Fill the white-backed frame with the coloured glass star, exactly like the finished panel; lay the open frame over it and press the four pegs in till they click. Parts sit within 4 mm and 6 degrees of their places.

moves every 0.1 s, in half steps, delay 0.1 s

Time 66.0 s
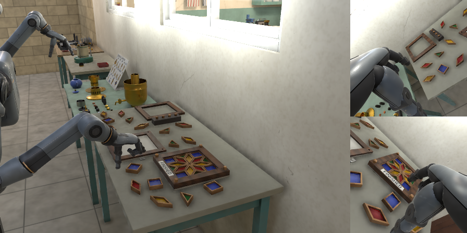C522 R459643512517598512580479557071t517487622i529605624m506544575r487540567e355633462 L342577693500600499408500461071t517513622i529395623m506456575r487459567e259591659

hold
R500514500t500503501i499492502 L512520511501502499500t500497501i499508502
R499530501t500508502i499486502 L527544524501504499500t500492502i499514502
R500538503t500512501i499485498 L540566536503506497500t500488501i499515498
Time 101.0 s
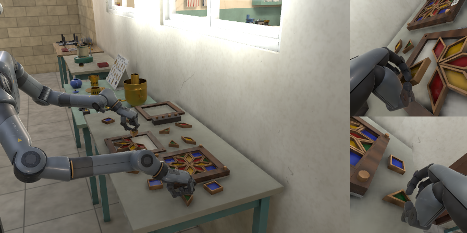C522 R507673495521598503597479514004t517532607i525561609m506544575r487540567e388621465 L444667627515599497403515518000t517462607i525446609m506455564r486457556e325625651

L499500501
hold
hold
hold
hold
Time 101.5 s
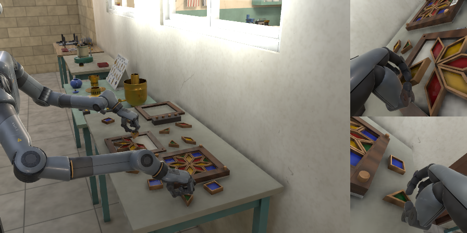C522 R507673495521598503597479514004t517532607i525561609m506544575r487540567e388621465 L444668626515599497403515518000t517462608i525446609m506455564r486457556e325625651

L500500503
hold
L499498501
hold
hold
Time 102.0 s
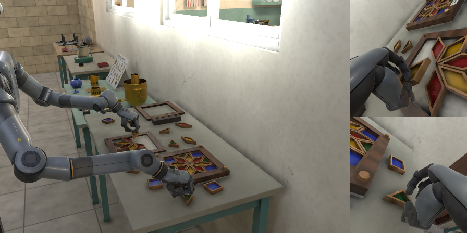C522 R507673495521598503597479514004t517532607i525561609m506544575r487540567e388621465 L444667627515599497403516518000t517462608i525446609m506455564r486457556e325625651

L500512500501502504500
L501522501
L500520500500500503500
L499514499
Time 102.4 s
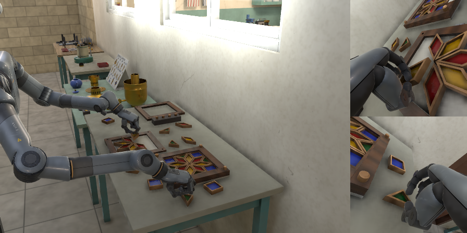C522 R507673495521598503597479514004t517532607i525561609m506544575r487540567e388621465 L444670627513599497403513518000t517462608i525446609m506455564r486457556e326625651

L499510496
L499508493
L499510493
L499512499
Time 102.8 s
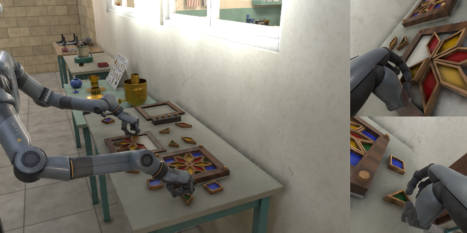C522 R507673495521598503597479514004t517532607i525561609m506544575r487540567e388621465 L444673626513599497403513518000t517462608i525446609m506455564r486457556e326626650

L499514501
L500514503
L499510501
hold
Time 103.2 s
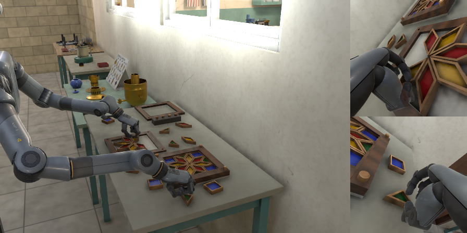C522 R507673495521598503597479514004t517532607i525561609m506544575r487540567e388621465 L444676626513599497403513518000t517462608i525446609m506455564r486457556e326626649

hold
hold
R500514500 L500500500t501497499i500503498
R501526501 Lt501500500i500501500
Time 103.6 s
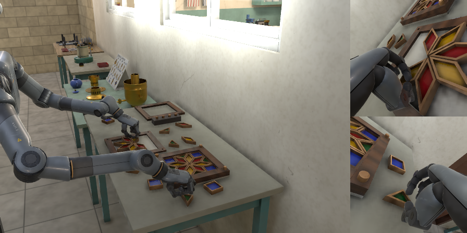C522 R507674495521598503597479514004t517532607i525561609m506544575r487540567e388621465 L444676626513599497403513518000t517462608i525446609m506455564r486457556e326626649

R501528501 Lt500501500i500499500
R501522501t501503501i500497500 Lt500502500i500498500
R500516500t501505501i500495500 L500496500t500502500i500497500
R500506500t500505500i499495500 L500494500t500503500i500497500
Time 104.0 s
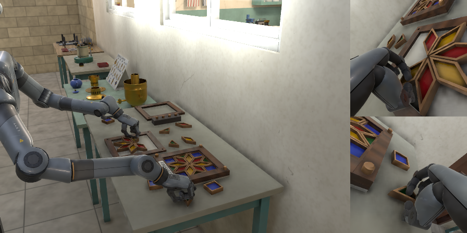C522 R507679495521598503597479514000t517534608i525558609m506544575r487540567e388623467 L444675626513599497403513518000t517464608i525444609m506455564r486457556e326626649

Rt500504500i500495500 L501490501t500504500i500495500m500501504r500501504
R500504500501500501500t500503500i500500499 L500486503m500501507r500503506
Rt500503500i500501500 L499474517500494503500m500501507r500502507
R499504499500500500500t500500499i500498499 L495464537500486506500m500500506r500501506
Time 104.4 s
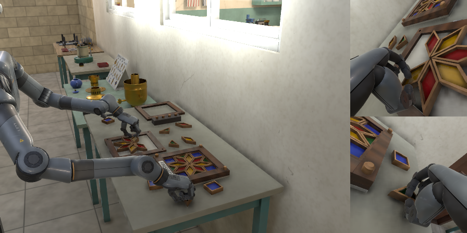C522 R507679495521598504597479513000t517538608i525556609m506544575r487540567e388623467 L443672627512599497402512517003t517468608i525440609m506457570r487460562e326626650

Rt501502498i500494498m500500498r500500498 L492470569497472508500m500500504r500500504
R500504500t501504497i499492497m500500497r500500497 L487484600497462511500r500500503
Rt501505497m500500497r500500497 L483492617498462513500
R500500500t501506497m500500497r500500497 L483498619501466513500m500500501
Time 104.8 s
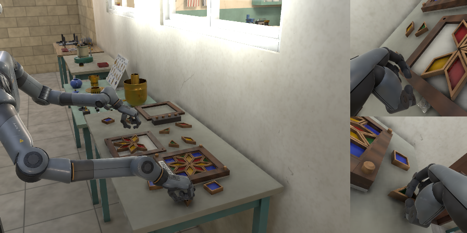C522 R507679495521598504597478513000t517537608i525554609m506544572r487540564e388623467 L440667647505600497400505493004t517468608i525439609m506457574r487460566e324623653

R499476499m500500497r500500497 L483500619501474513500
R499444501m500500497r500500497 L483500617501484513500
R489412512m500500497r500500497 L483498619503496513500
R476400530 L482500618502508511500
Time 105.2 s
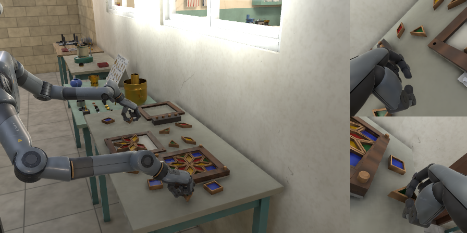C522 R507671496521598503597479513000t517537608i525554609m506544569r487540560e388621465 L437668669497600497402497480004t517468608i525439609m506457575r487460567e324619657

R454422557m500500497r500501498 L484502608501512510500
R436452581e476510492 L486506593500512508500
R424480598m500500497r500501498e474522504 L490516567501510507500
R423494600500500503500 L493522544501508504500
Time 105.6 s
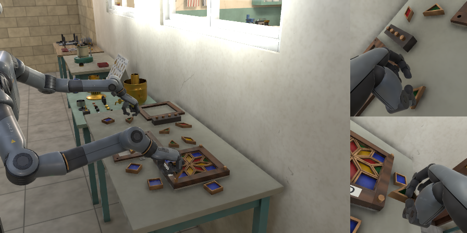C522 R496656509521598503597478513000t517537608i525554609m506544566r487541558e384621461 L433669691490599498401490488004t517468608i525439609m506457575r487460567e329612662

R422500602 L497516521
R420500603m500501499r500502499
R422500602
R422500602
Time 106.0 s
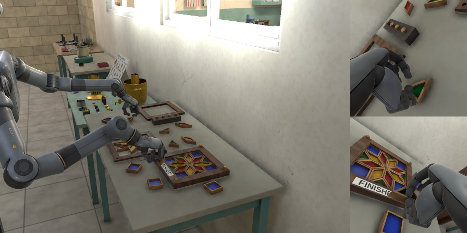C522 R477656534520598503597479513000t517537608i525554609m506545563r486543556e378630468 L433671695489599499401488490004t517468608i525439609m506457575r487460567e332610661

R423500600e493526541
R423498603500498503500
R423498600
R423500600
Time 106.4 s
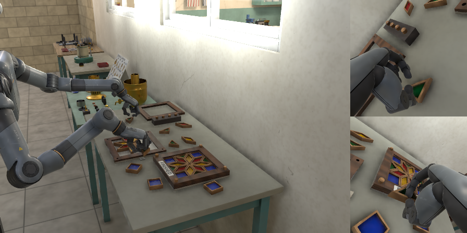C522 R460656555519598503597480514000t517537608i525554609m506545563r486543556e377635478 L433671695489599499401489490004t517468608i525439609m506457575r487460567e332610661

R422500602
R423500600e499516562
R423500600
R424500598
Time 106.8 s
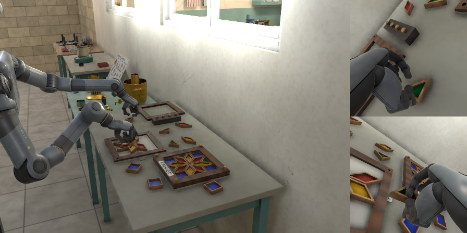C522 R445656574520598503597480514000t517537608i525554609m506545563r486543556e376639488 L433671695489599499401489490004t517468608i525439609m506457575r487460567e332610661

R425504596500498503500
R432512590e508500560
R446528569e520492538
R465542545e510496520
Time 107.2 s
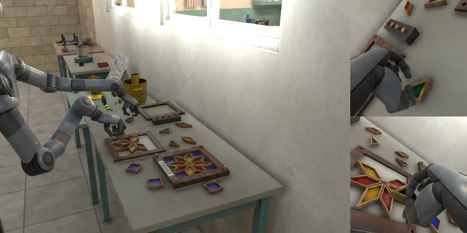C522 R429658594519598503597481515000t517537608i525554609m506545563r486543556e375640503 L432671695489599499401489490004t517468608i525439609m506457575r487460567e332610661

R480550526e498500510
R489548512e503498500
R496530504e507498493
hold
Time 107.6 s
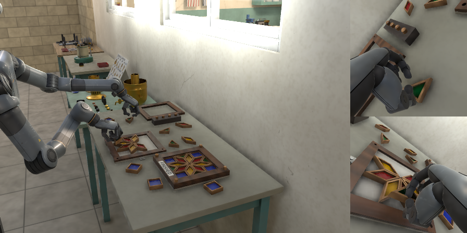C522 R425668599518598502597482515000t517537608i525554609m506545563r486543556e377639506 L433671695489599499401489490004t517468608i525439609m506457575r487460567e332610661

hold
hold
R499514499501496499500
R496526498503494497500
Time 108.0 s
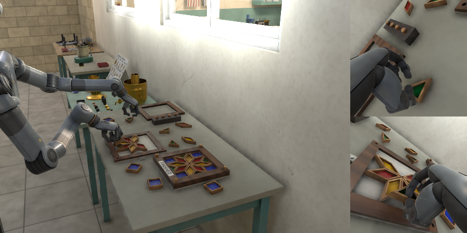C522 R425670599519598503597481516000t517537608i525554609m506545563r486543556e377639505 L433671695489599499401489490004t517468608i525439609m506457575r487460567e332610661

R499524499
R501516499
R506510500
R508508503
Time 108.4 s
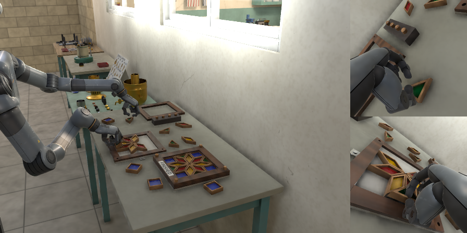C522 R425673599519598505596480517000t517537608i525554609m506545563r486543556e377640504 L433671695489599499401489490004t517468608i525439609m506457575r487460567e332610661

R505508503
R501512501
R499514499
R499514499
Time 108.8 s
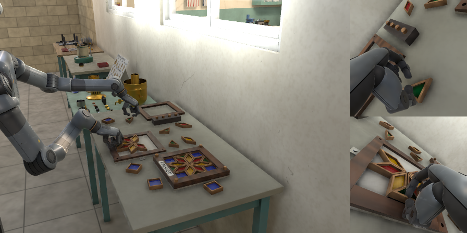C522 R426676599519598505597480517000t517537608i525554609m506545563r486543556e377640504 L433671695489599499401489490004t517468608i525439609m506457575r487460567e332610661

R499510499
hold
hold
R500502500t502504498i500495497 L500514500
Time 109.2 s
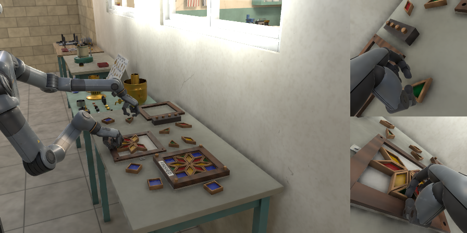C522 R426677599519598505596480517000t517538607i525554609m506545563r486543556e376640504 L433671695489599499401489490004t517468608i525439609m506457575r487460567e332610661

R500504500t501501499i500498499 L500526500
R500502500t500499500i500501500 L500528500
Rt500498500i500501500 L501522499t501497500i500503500
R500498500i500502500 L500514500t500495500i499505500
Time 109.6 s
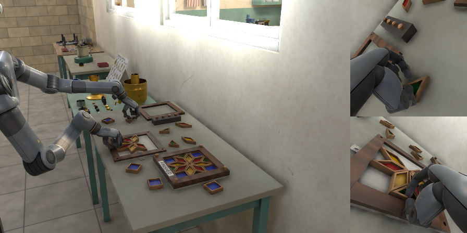C522 R426677599519598505597480517000t517538607i525555609m506545563r486543556e376640504 L433676695489599499401489490004t517468608i525439609m506457575r487460567e333611660

R500496500t500497501i500503500 L500506500i499505500
R500490500t500495501i501506500m500500502r500499502 Lt500496500i500505500
R501482499500498500500i500504500m500499505r500498505 Lt500497500i499505500
R511468488500492500500m500500506r500497506 L499500499t500496500i499505500
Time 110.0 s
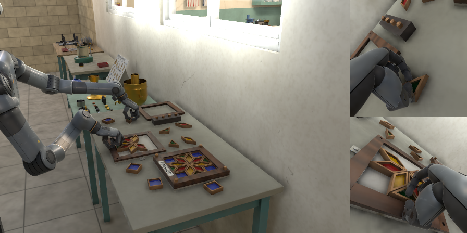C522 R426676599519598505596480517002t517534607i525560609m506545565r486543557e376640504 L433677695489599499401489490000t517463608i525446609m506457575r487460567e334611660

R527460473500484500500m500500506r500498506 Lt501499498i500502498
R556468445500470503500t501500500m500500506r500499505e537476421 Lt502496497i500504496m500500497r500500497
R578480420500456503500m500499505r500500504e546460387 L500502500t502493495i500507494
R584490401500448500500e542442366 Lt501493497m500500497r500500497
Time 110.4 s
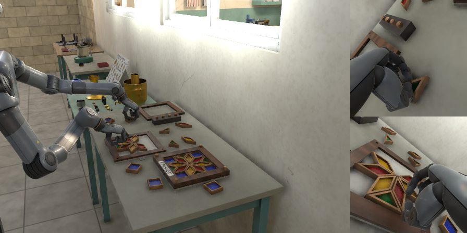C522 R437669589517598508591482538004t517532608i525560609m506544573r487540565e384635488 L432678695489599499401489490000t517463607i524447609m506457573r487460564e333612660

R576498392500444500500e533424363 Lt501493497m500500497r500500497
R559500383501444499500e524404361 Lm500500497r500500497
R540500379501446499500 L499496499m500500497r500500497
R522504384501450499500 L500472494
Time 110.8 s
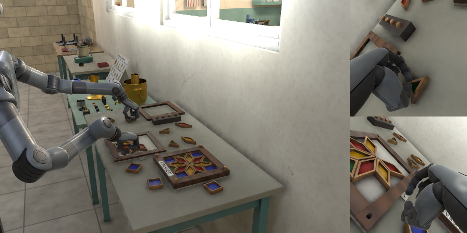C522 R450668565513598514568481571003t517532608i525561609m506544575r487540566e389616460 L433677695489599499401489490000t517463607i524447609m506456569r487460561e333611660

R515508393501456499500 L504446486500504500500m500500497r500499497
R509520420501468499500 L510432457499514499500
R506526449501480499500 L517436423497524497500m500500497r500499498
R503520476 L523460397497530497500e496498504
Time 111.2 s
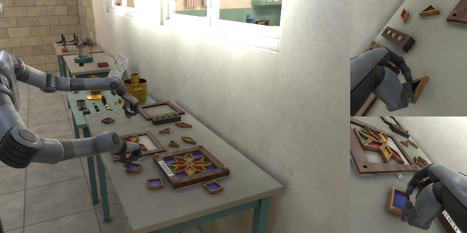C522 R452672548510598518548479585003t518532608i525561609m506544575r487540566e392597448 L435665685490599499401490500000t517463607i524447609m506456566r487459558e330610662

R503508492 L525484381496534498500m500499498r500499499
L526498375496536498500
R500500500 L527500374496536496500
L527500374496536496500
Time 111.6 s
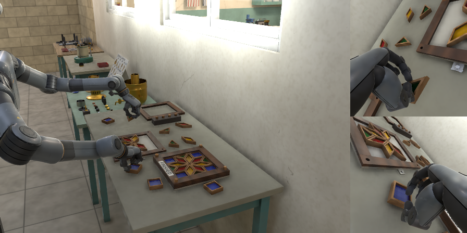C522 R452673547510598518548479585003t518532608i525561609m506544575r487540566e392596448 L440663663491600500403491522000t517463607i524447609m506456564r486458557e332611661

L526500375497536497500
L527500374499536496500
L526500375499536496500
L526500375497536497500
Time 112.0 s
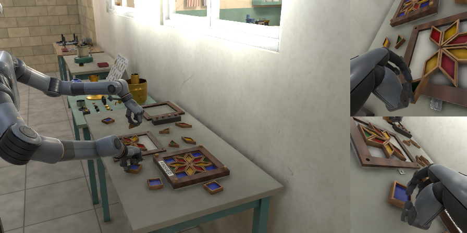C522 R452673547510598518548479585003t518532608i525561609m506544575r487540566e392596448 L446663636494600501412495547000t517463607i524447609m506455564r486458557e338614655

L526500375497536497500
L527498377499536496500
L525500378499536496500
L522502384500534497500
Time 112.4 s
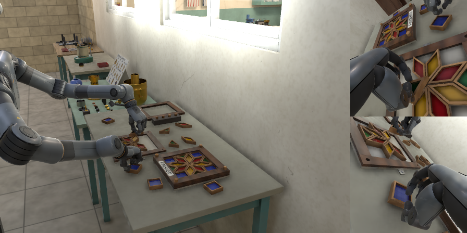C522 R452673547510598518548479585003t517532608i525561609m506544575r487540566e392596448 L452663609497600501428497569000t517463607i524447609m506455564r486458557e349614646

L520506396500530497500
L516514424499522499500
L510520451499514499500
L504514475499508499500
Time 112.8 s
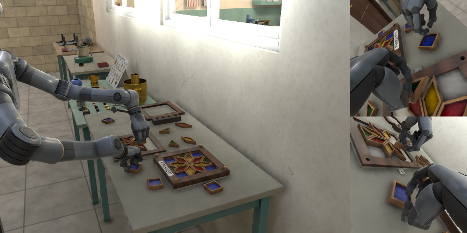C522 R452673546510598518548479585003t518532608i525561609m506544575r487540566e392596448 L456666589498600502444498583000t517463607i524447609m506455564r486458557e360613633

hold
hold
hold
L501506501501492501500
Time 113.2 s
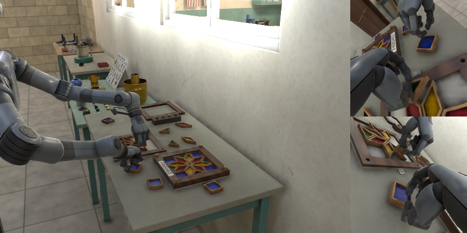C522 R452673547510598518548479585003t518532608i525561609m506544575r487540566e392596448 L456667588499600501445498584000t517463607i524447609m506455564r486458557e360613633

L503514500503486503500
L503518497502486506500
L504516499501486504500
L503512500501490501500
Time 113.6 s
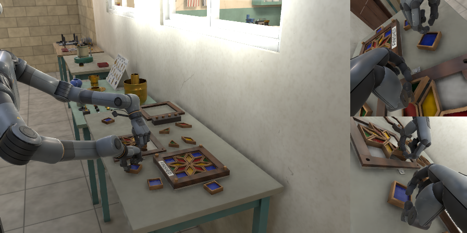C522 R452673547510598518548479585003t518532608i525561609m506544575r487540566e392596448 L457669588496600502438495578000t517463607i524447609m506455564r486458557e360613631

L497512503501496501500
L496510504
L495510507
L497510505
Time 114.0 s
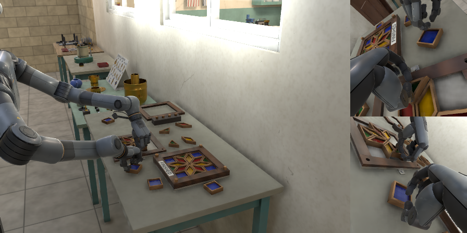C522 R452673547510598518548479585003t517532608i525561609m506544575r487540566e392596448 L456672588495600503436494576000t517463607i524447609m506455564r486458557e360614631

L500512503
L501512499
L500512497
L499508499
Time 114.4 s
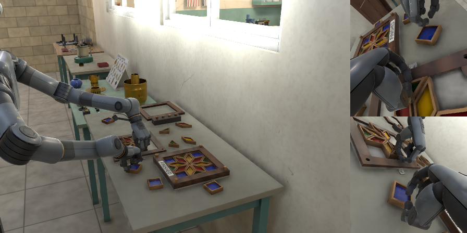C522 R452673547510598518548479585003t518532608i525561609m506544575r487540566e392596448 L456674589495600503436494576000t517463607i524447609m506455564r486458557e360615630

L500504500
hold
hold
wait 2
R499514501500498500500 Lt501497499i500504498
